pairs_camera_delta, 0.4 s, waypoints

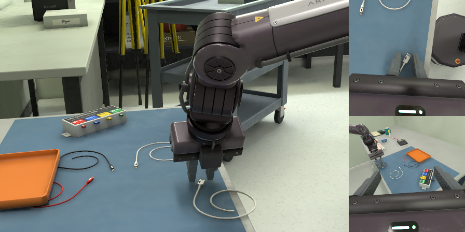R -4 -320 1195, -38 56 -74, -91 -7 41, 110. L 46 99 836, -5 65 76, 99 -9 14, 21. Camera 400, -4 -94 -34

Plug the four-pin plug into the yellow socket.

L: position x=+1 y=+7 z=+2 rotation rx=+0.0 ry=+0.1 rz=-0.1
